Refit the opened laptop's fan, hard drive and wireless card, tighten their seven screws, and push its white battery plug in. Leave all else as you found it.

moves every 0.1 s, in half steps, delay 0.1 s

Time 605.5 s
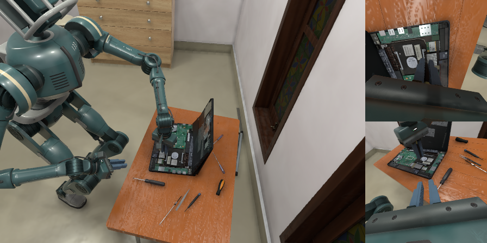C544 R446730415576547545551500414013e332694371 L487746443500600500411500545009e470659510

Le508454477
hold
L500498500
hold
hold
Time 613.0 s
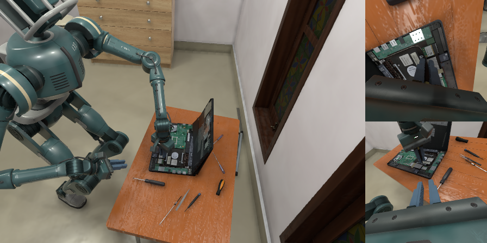C544 R446730415576547545551500414013e332695371 L485751442500600500431500572009e470656504

L498502499500544500500
L498502499502526501500
hold
hold
hold
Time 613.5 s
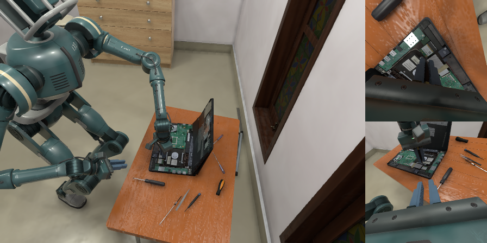C544 R446730415576547545551500414013e332695371 L485751441500600500448500585009e470657504

L500502500500524500500
L500502500500548500500
L501504498499568502500e499498497
L501504498499582502500
L499504497500598500500
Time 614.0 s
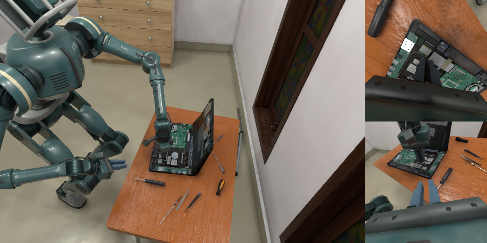C544 R446730415576547545551500414013e332694371 L486751441500600500490500600009e470656503

L498504499500612500500
L498504499502620501500e499500497
L498504499502620501500
L498504499502620501500
L498504499500620500500e500500500
